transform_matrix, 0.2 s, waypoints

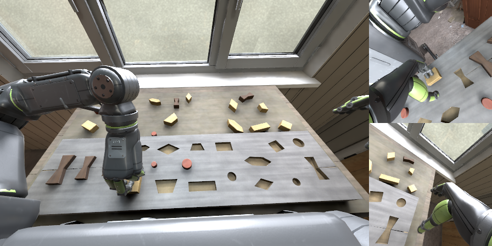R 278 -471 160, 1 0 -100, 99 -16 1, 96, tips 15 -12 123, 21 106 124, 4 106 125, -13 107 122, -28 104 102. L 209 137 87, 6 1 -100, 100 -5 6, 45, tips 15 -16 124, 24 -76 125, 6 -76 125, -10 -41 64, -22 -40 58. Base. Head -2 51. Camera 95 -5 425, 63 -2 -78, -4 -100 0
right matrix: 0.163 0.987 0.010 0.278 0.987 -0.163 0.004 -0.471 0.005 0.009 -1.000 0.160; gripper: 0.096; thumb: 0.015 -0.012 0.123; index: 0.021 0.106 0.124; middle: 0.004 0.106 0.125; ring: -0.013 0.107 0.122; little: -0.028 0.104 0.102
left matrix: 0.051 0.997 0.063 0.209 0.999 -0.052 0.010 0.137 0.013 0.062 -0.998 0.087; gripper: 0.045; thumb: 0.015 -0.016 0.124; index: 0.024 -0.076 0.125; middle: 0.006 -0.076 0.125; ring: -0.010 -0.041 0.064; little: -0.022 -0.040 0.058
base: 0.000 0.000 0.000
head: -0.041 0.893

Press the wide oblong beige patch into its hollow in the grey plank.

right matrix: 0.163 0.987 0.009 0.278 0.987 -0.163 0.004 -0.471 0.005 0.009 -1.000 0.160
left matrix: 0.051 0.996 0.068 0.208 0.999 -0.052 0.009 0.137 0.013 0.067 -0.998 0.073; gripper: 0.046; index: 0.024 -0.077 0.125; middle: 0.006 -0.077 0.125; ring: -0.010 -0.041 0.066; little: -0.022 -0.040 0.059
